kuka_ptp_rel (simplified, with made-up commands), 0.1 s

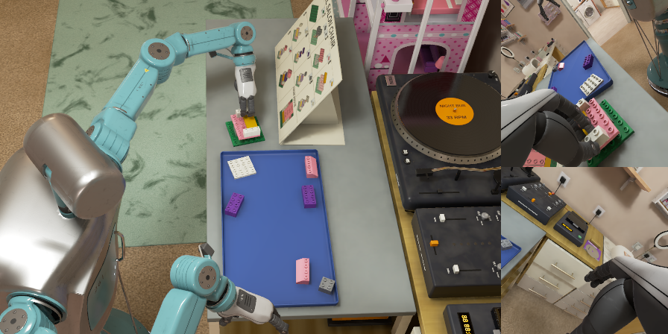R joints 119 37 -73 112 -106 99 -109, 532 -132 249, 0 0 -100, 100 0 0, 96, tips 15 -12 123, 21 106 124, 4 106 125. L joints -28 95 24 47 143 -93 -109, 372 632 53, 1 -5 -100, -42 90 -5, 9, tips 16 -34 124, 23 -58 125, 4 -59 125. Torso joints 180. Base. Camera 614 -725 1500, -10 62 -78, 98 18 2

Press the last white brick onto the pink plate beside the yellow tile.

R: PTP_REL {A1 0.01, A2 0.11, A3 0.04, A4 0.13, A5 0.04, A6 0.01, A7 0.03}
L: PTP_REL {A1 1.60, A2 -0.52, A3 0.34, A4 0.44, A5 -1.59, A6 -0.56, A7 0.96}
L: GRIP(0.0)
L: SET_thumb({thumb_x -0.3, thumb_y 13.0, thumb_z 5.5})
L: SET_index({index_x 1.5, index_y -7.7, index_z 3.0})
L: SET_middle({middle_x -0.2, middle_y -3.8, middle_z 1.8})
